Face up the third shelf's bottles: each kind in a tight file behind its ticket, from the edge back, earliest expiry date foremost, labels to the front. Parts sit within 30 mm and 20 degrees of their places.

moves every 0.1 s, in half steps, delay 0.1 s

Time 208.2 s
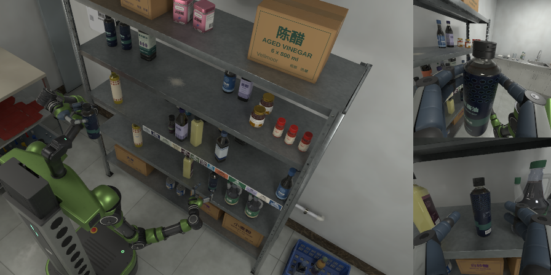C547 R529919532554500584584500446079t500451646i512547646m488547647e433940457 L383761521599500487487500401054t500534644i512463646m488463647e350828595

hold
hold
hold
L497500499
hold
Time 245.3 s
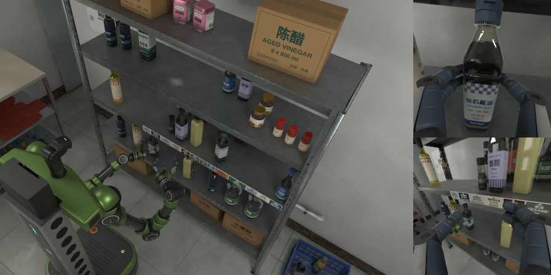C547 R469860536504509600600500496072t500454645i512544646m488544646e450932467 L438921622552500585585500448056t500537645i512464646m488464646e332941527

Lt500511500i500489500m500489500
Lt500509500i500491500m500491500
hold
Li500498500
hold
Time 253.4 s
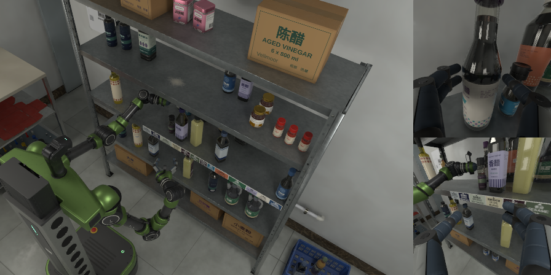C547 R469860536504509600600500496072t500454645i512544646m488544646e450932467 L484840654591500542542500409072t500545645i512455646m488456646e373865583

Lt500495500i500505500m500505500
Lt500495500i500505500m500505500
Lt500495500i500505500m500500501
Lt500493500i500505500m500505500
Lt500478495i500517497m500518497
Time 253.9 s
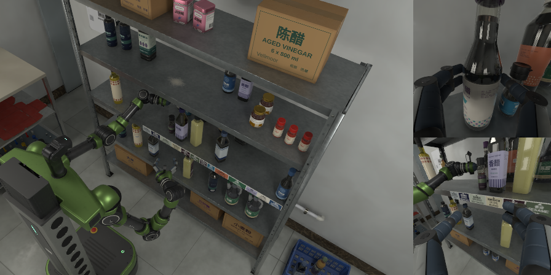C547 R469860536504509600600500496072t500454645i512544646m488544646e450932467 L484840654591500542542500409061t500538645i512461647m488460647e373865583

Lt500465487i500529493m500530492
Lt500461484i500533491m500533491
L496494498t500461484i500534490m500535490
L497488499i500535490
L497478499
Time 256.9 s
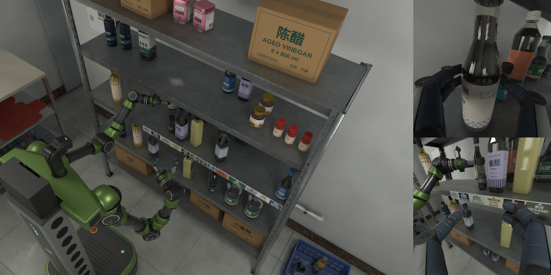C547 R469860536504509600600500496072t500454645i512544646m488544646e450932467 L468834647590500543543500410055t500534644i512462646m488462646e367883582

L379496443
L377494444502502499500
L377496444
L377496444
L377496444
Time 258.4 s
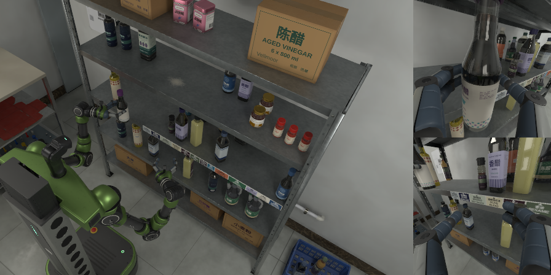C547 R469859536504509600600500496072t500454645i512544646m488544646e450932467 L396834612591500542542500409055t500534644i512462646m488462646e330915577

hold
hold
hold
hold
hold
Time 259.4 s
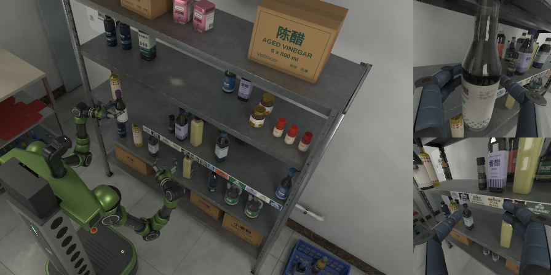C547 R469860536504509600600500496072t500454645i512544646m488544646e450932467 L395834612591500542542500409055t500534644i512462646m488462646e330916577

B500499500
B500494500
L499496498 B500484500
B500471499
B499459499
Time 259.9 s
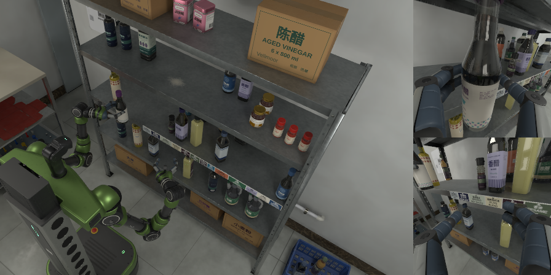C547 R471859535504509600600499496072t500454645i512544646m488544646e455932464 L398835610591500542542500409055t500534644i512462646m488462646e335915574

Lt500463486 B499449498
B499441498
B500436498
B500432499
B499431499
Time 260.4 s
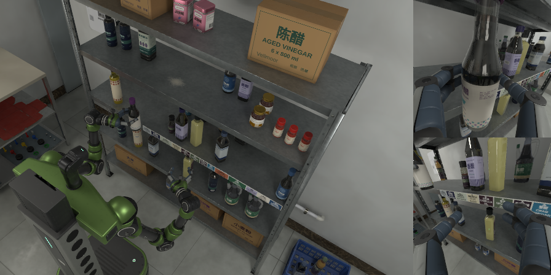C547 R493859520504509600600500496072t500454645i512544646m488544646e474932450 L420834596591500541541500409055t500534644i512462646m488462646e355915561

B499431498
B499434498
B499440498
B499448499
B500457499
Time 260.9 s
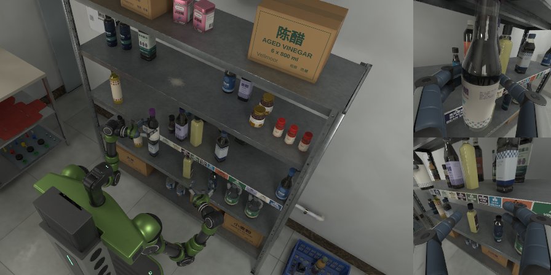C547 R525860498505509600600500495072t500454645i512544646m488544646e507932427 L452834574591500541541500409055t500534644i512462646m488462646e388915539

B500467499
R496498501 B500479499
B500491500
hold
hold
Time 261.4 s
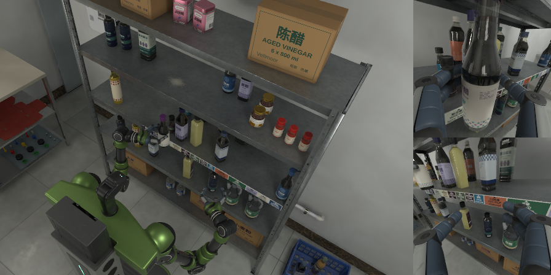C547 R535860491505509600600500495072t500454645i512544646m488544646e515932422 L463834567591500541541500409055t500534644i512462646m488462646e396916533

hold
hold
hold
hold
hold
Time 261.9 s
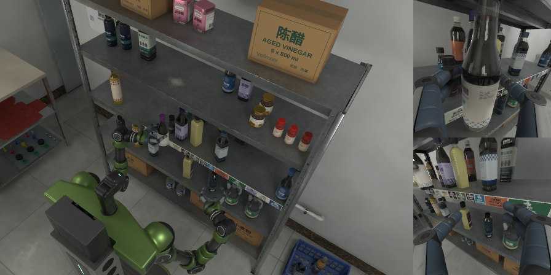C547 R535860491505509599600500495072t500454645i512544646m488544646e515932422 L462834568591500541541500409055t500534644i512462646m488462646e396915534

L494496499500494500500
L491496501500488500500
L484496506500476500500
L477496508500466500500
L472496512500458500500
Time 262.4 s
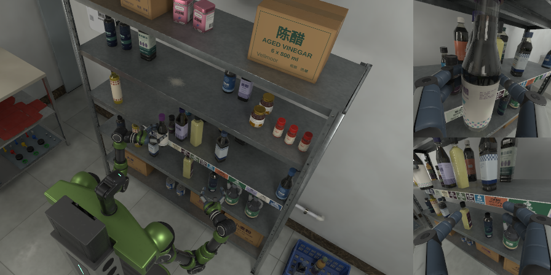C547 R535860491505509599600500495072t500454645i512544646m488544646e515932422 L461834569589500546546500411055t500534644i512462646m488462646e396916533

L470496513502454499500
L470496513502452499500
L470496513502452499500
L468496514500452500500
L468496514500452500500
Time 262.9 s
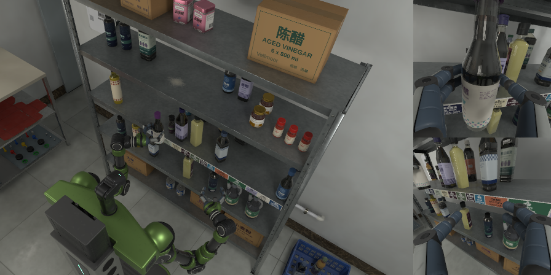C547 R535860491505509599600500495072t500454645i512544646m488544646e515932422 L455835573569500573573500431055t500534644i512462646m488462646e398919529

L470496516500452500500
L471496514500452500500
L471496514500452500500
L471496514500452500500
L471496517500452500500
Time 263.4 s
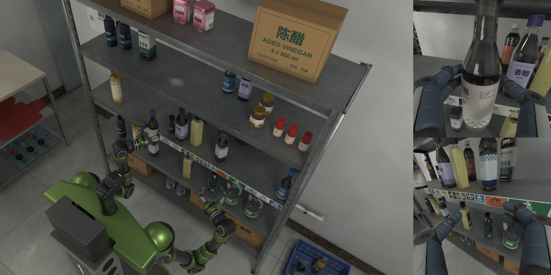C547 R535860491505509599600500495072t500454645i512544646m488544646e515932422 L447834577536500593593500464055t500534644i512462646m488462646e408920524

L471496517500452500500
L471496517500452500500
L471496517500452500500
L471496517500450500500
L472498519501450502500
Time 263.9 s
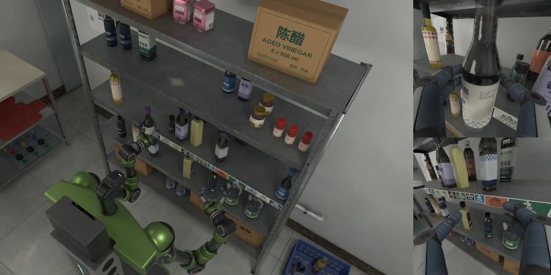C547 R535860491505509599600500495072t500454645i512544646m488544646e515932422 L441834581505500600600500495055t500534644i512462646m488462646e415920520

L472498519501450502500
L473496521503452501500
L471496529502456499500
L470496542500462500500
L469496569500472500500
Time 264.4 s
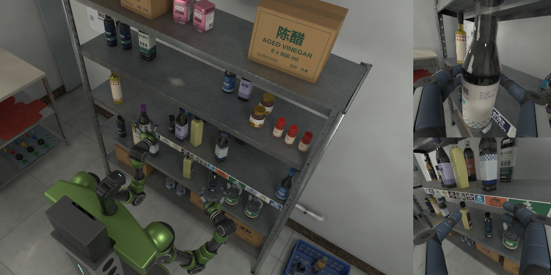C547 R535860491505509599600500495072t500454645i512544646m488544646e515932422 L434835586470499595595500530055t500534644i512462646m488462646e423919515

L467496594500482500500
L465496617
L465496627
L466496629
L467496623
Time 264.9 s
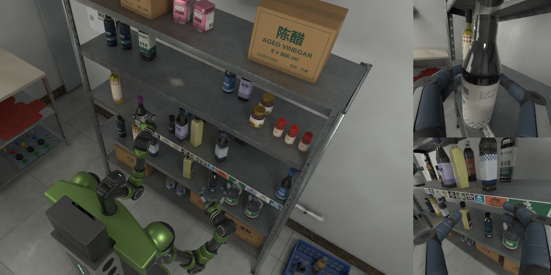C547 R535860491505509599600500495072t500454645i512544646m488544646e515932422 L427835606457500590590500543055t500534644i512462646m488462646e418915524

L467496606
L470496588
L471498568
L475502556
L477508542
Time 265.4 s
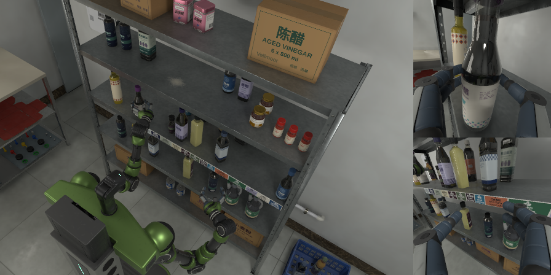C547 R535860491505509599600500495072t500454645i512544646m488544646e515932422 L421835630457500590590500543055t500534644i512462646m488462646e410910534

L482516531
L489518519
L492516510
L497508502
L499504498
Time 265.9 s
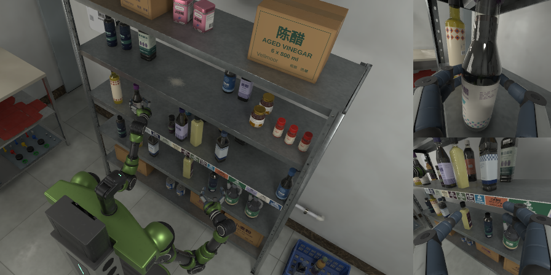C547 R535860491505509599600500495072t500454645i512544646m488544646e515932422 L418839636457500590590500543055t500534644i512462646m488462646e407911534

hold
L501500497t500471491i500527494m500527493
Lt500490498i500509499m500510499
L499500498t500501500i500499500m500499500
Lt500502500i500498500m500498500
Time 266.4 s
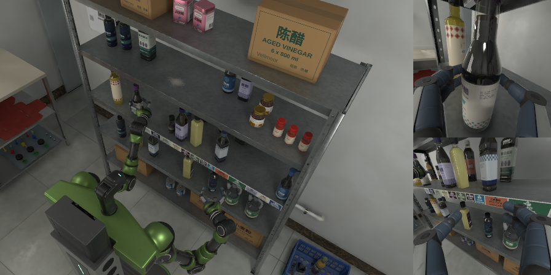C547 R535860491505509599600500495072t500454645i512544646m488544646e515932422 L418840636458500591591500542056t500535644i512461646m488461646e407912534

L499500498t500502500i500497500m500497500
Lt500503500i500496500m500496500
Lt500513501i500490500m500490500
Li500492500m500492500
Lt500509501i500496500m500496500
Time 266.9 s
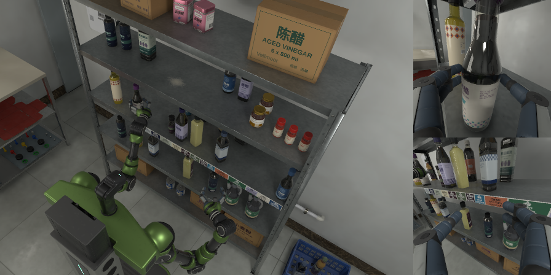C547 R535860491505509599600500495072t500454645i512544646m488544646e515932422 L418840636458500591591500542068t500541645i512456646m488456647e407912534

hold
hold
hold
R502496499500506500500t500495500i500505500m500505500 L502498492
R506494501500512500500 L507498481
R513488506497522499500t500496500 L516498463
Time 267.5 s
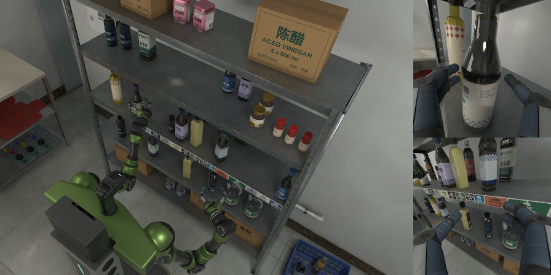C547 R535859491507509599600500493076t500452646i512546646m488546646e515932422 L418840635458500591591500542081t500550646i512451646m488452647e407912534

R521486510496532501500 L522498447
R530480516494540502500 L527498429
R536480522494544502500 L529496413
R542476527494546502500 L529498399
R543474532496548501500 L528498387
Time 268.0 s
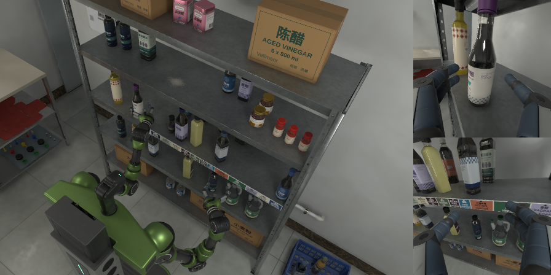C547 R541856495531513594595500469082t500450646i512549646m488548646e516931425 L423840622458500591591500542081t500550646i512451646m488452647e411915529

R543466532497548502500 L530498379
R539456527497548502500 L527498376
R535442520495546503500 L527498378
R532434515495546503500 L523498386
R528438510495546503500 L519500410499500498500
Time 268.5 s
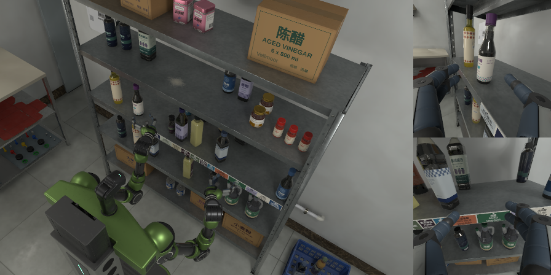C547 R551848500561517578579500438082t500450646i512549646m488548646e519925437 L430839597458500591591500542081t500550646i512451646m488452647e418920517

R525452505498548504500 L511500437
R521478498498548504500 L505500465
R516502492498548504500
R515520490496548505500
R515524490497548507500
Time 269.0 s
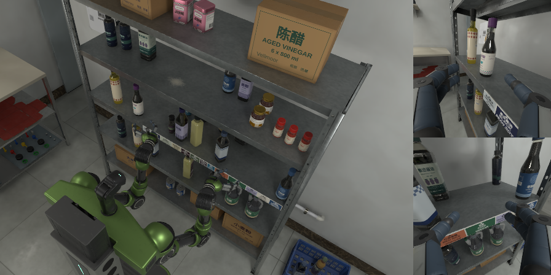C547 R557842500583521552553500415082t500450646i512549646m488548646e520916453 L432840586458500591591500542081t500550646i512451646m488452647e422922511

R519514497497546507500
R527502504498544504500
R538492510499536503500
R548492518499528503500
R562494524499518503500
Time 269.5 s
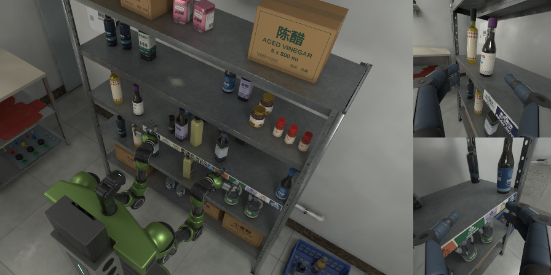C547 R563844500594525524525500403082t500450646i512549646m488548646e510916462 L432840586458500591591500542081t500550646i512451646m488452647e422922511

R569494528
R575498529
R576498531
R576498531
R576498531
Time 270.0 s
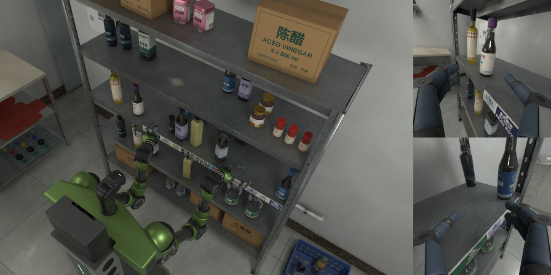C547 R579844507595526518519500402082t500450646i512549646m488548646e515912462 L432840586458500591591500542081t500550646i512451646m488452647e422922511

R576498531
R576498531
R574498532
R574498532
R574498532
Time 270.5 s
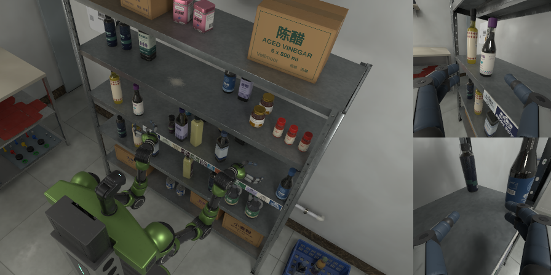C547 R597844514595526518519500402082t500450646i512549646m488548646e523907461 L432840586458500591591500542081t500550646i512451646m488452647e422922511

R574498532
R576498531
R574498532
R576498531 L497498499
R573498530
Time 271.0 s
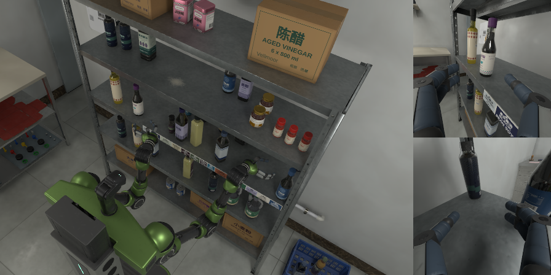C547 R612844521595527518519500402082t500450646i512549646m488548646e528902461 L432840586458500591591500542081t500550646i512451646m488452647e422922511

R574496532
R573496530
R572498529
R567498528
R551498522
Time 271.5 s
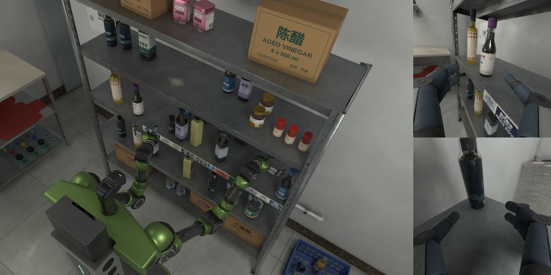C547 R628844528595526518519500402082t500450646i512549646m488548646e534893462 L432840586458500591591500542081t500550646i512451646m488452647e422922511

R534498515
R517496508
R507496503
hold
R497498499
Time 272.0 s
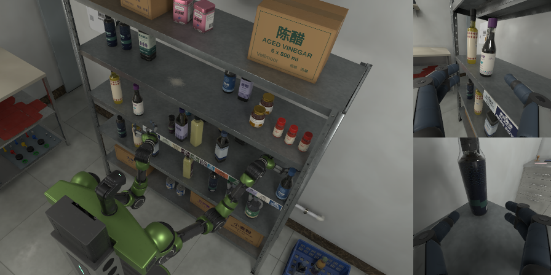C547 R635844530595526519519500402082t500450646i512549646m488548646e537888462 L432840586458500591591500542081t500550646i512451646m488452647e422922511

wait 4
R496496501 L497500499
hold
hold
R504498502
R513498506
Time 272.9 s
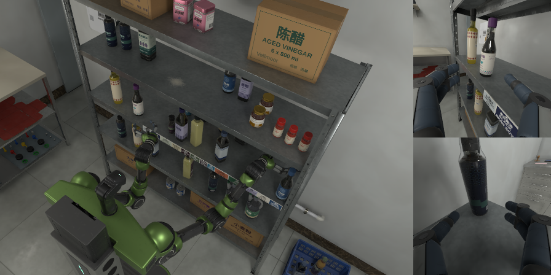C547 R635844531595526519519500402082t500450646i512549646m488548646e537888462 L432840586458500591591500542081t500550646i512451646m488452647e422922511

R531498513
R545496520
R553496525
R554496524
R551496519
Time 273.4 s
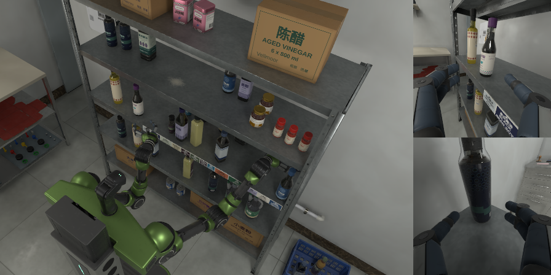C547 R643844535595526518519500402082t500450646i512549646m488548646e540882463 L432840586458500591591500542081t500550646i512451646m488452647e422922511

R548496514
R546496510
R542498508
R538496506
R533496507
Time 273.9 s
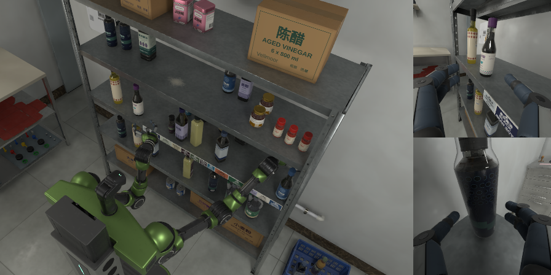C547 R654844538595526518519500402082t500450646i512549646m488548646e544870463 L432840586458500591591500542081t500550646i512451646m488452647e422922511

R525496505
R517498503
hold
hold
hold
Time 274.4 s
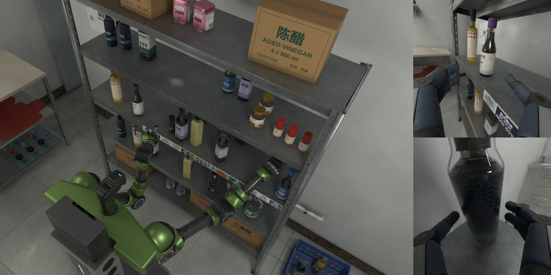C547 R659844539595526518519500402082t500450646i512549646m488548646e546862463 L432840586458500591591500542081t500550646i512451646m488452647e422922511

Rt500504500i500495500m500495500
Rt500505500i500494500
Rt500505500m500495500
Rt500505500i500494500m500495500
Rt500505500i500495500m500495500
Rt500505500i500495500m500495500
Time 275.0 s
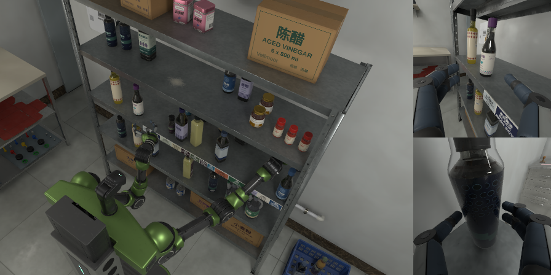C547 R659844539595526519519500402069t500456646i512542646m488542646e546862463 L432840586458500591591500542081t500550646i512451646m488452647e422922511

Rt500505500i500495500m500495500
Rt500505500i500495500m500495500
Rt500505500i500495500m500495500
Rt500505500i500495500m500495500
Rt500500499i500500501m500495500
Rt500510498i500493499m500493499
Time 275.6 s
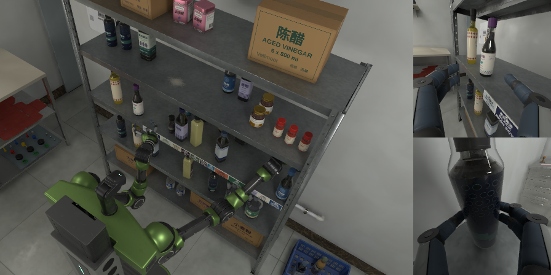C547 R659844539595526519519500402056t500462646i512536646m488536646e546862463 L432840586458500591591500542081t500550646i512451646m488452647e422922511

Rt500521495i500484497m500485497
R497496499t500530491i500477495m500479495
Rm500478495
R496492498t500529492i500477495m500477495
R496486498t500528492
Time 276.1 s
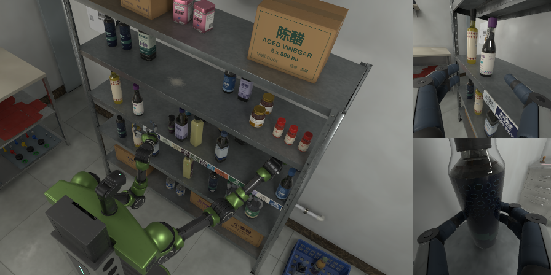C547 R659844539595526519519500402053t500465644i512535646m488535646e546862463 L432840586458500591591500542081t500550646i512451646m488452647e422922511

R496476498i500476494
R496468498501500497500
R493466497
R493470497
R494478499
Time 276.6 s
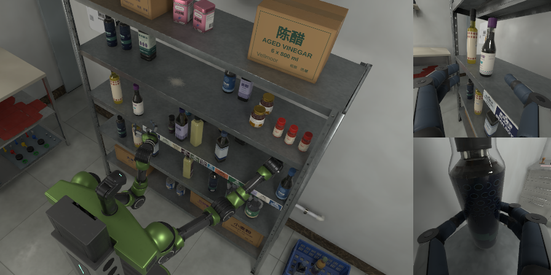C547 R659840539595526519519500402053t500465644i512535646m488535646e546860463 L432840586458500591591500542081t500550646i512451646m488452647e422922511

hold
hold
hold
hold
hold
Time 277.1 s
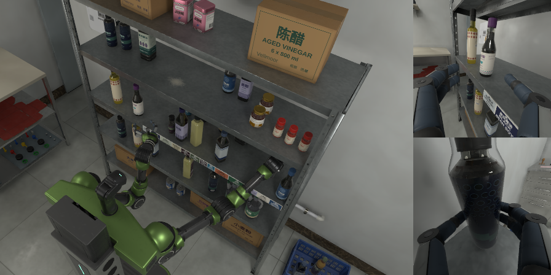C547 R659839539595526519519500402053t500465644i512535646m488535646e546858463 L432840586458500591591500542081t500550646i512451646m488452647e422922511

R493494497
R492492496
hold
R493492497
hold
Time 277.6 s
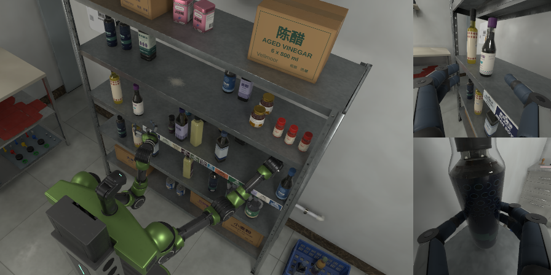C547 R659838539595526519519500402053t500465644i512535646m488535646e546859463 L432840586458500591591500542081t500550646i512451646m488452647e422922511

hold
R486494497
R475494495
R453494491
R435494486
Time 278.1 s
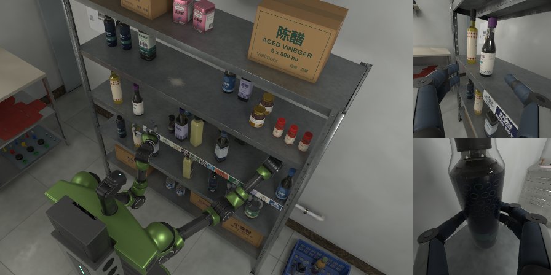C547 R656838538595526519519500402053t500465644i512535646m488535646e545863463 L432840586458500591591500542081t500550646i512451646m488452647e422922511

R414494483
R397494480
R382494478
R372496475
R365496475
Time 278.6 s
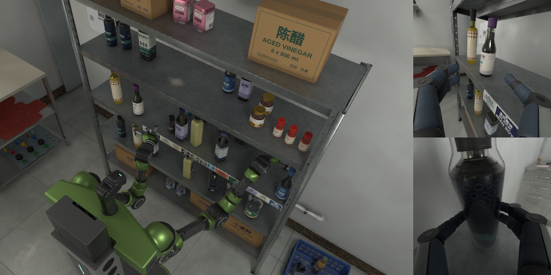C547 R638838535595526519520500402053t500465644i512535646m488535646e540879464 L432840586458500591591500542081t500550646i512451646m488452647e422922511

R363496471
R361496473
R361496473
R361496473
R361496473
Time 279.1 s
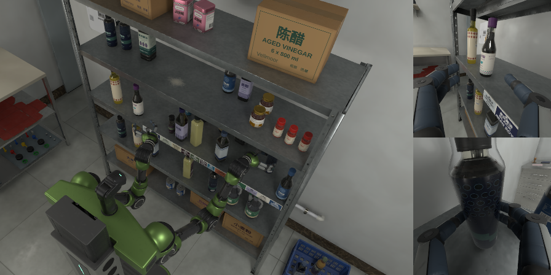C547 R609838529595525519520500402053t500465644i512535646m488535646e529895466 L432840586458500591591500542081t500550646i512451646m488452647e422922511

R362496474
R362496474
R362496474
R361496473
R361496473
